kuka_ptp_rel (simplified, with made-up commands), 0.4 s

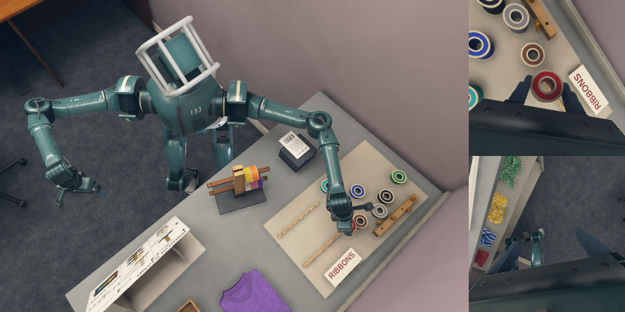R joints 126 61 -110 101 -71 98 -141, 433 -318 162, 0 0 -100, 0 -100 0, 110. L joints 117 72 -117 68 -106 82 81, 473 655 92, 12 41 -91, 99 -10 9, 58. Torso joints 351. Base. Camera 747 260 1274, -41 -4 -91, -7 100 -1

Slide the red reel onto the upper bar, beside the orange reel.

R: PTP_REL {A1 0.14, A2 -0.10, A3 0.08, A4 -0.16, A5 0.13, A6 0.20, A7 -0.03}
L: PTP_REL {A1 5.67, A2 7.86, A3 4.87, A4 10.40, A5 10.31, A6 11.20, A7 7.33}
L: GRIP(51.0)
SET_torso({t1 -1.7})
